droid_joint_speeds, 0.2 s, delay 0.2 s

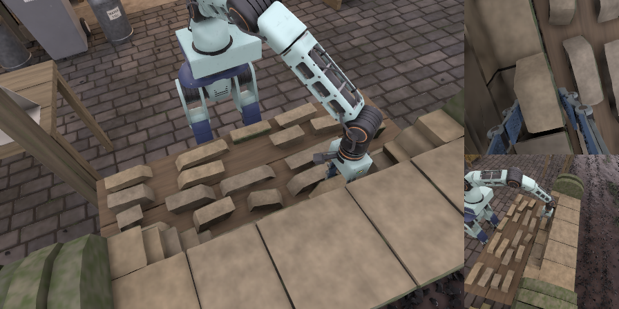R joints -2 65 26 69 -29 52 -57, 631 172 154, 1 1 -100, -100 1 -1, 59. Torso joints 425. Base. Camera 918 -203 919, -57 13 -81, 36 93 -10

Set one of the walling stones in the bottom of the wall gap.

[-0.05, 0.06, -0.01, -0.05, -0.01, -0.02, 0.03, 0.67, 0.000, 0.000, 0.000, 0.00]
